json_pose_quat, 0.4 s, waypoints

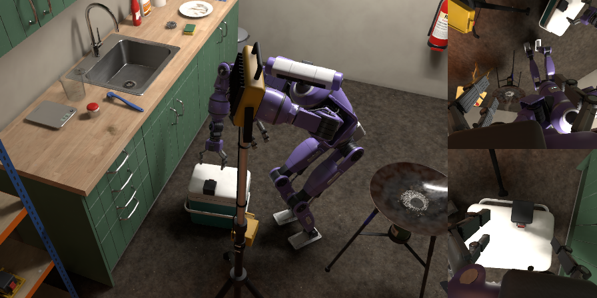R 465 -324 490, 29 38 -88, 76 -65 -3, 128. L 493 197 1206, -32 0 -95, 0 -100 0, 128. Camera 1141 1340 2418, -29 -65 -70, -91 41 0
{"right": {"position": [0.465, -0.324, 0.490], "rotation": [0.119, -0.883, -0.399, -0.219], "gripper": 0.128}, "left": {"position": [0.493, 0.197, 1.206], "rotation": [0.002, 0.987, 0.000, -0.162], "gripper": 0.128}}

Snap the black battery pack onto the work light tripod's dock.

{"right": {"position": [0.464, -0.335, 0.434], "rotation": [0.136, -0.848, -0.446, -0.250]}, "left": {"position": [0.494, 0.198, 1.205], "rotation": [-0.002, 0.987, 0.001, -0.160]}}
